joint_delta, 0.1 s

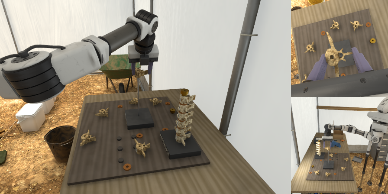R joints 70 97 -78 79 -66 82 -43, 805 -213 257, 28 38 -88, 81 -58 1, 56. Torso joints 679. Base. Camera 293 -732 502, 64 62 -45, 70 -72 0

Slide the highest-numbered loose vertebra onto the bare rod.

R503489492508492490499490 B500500500
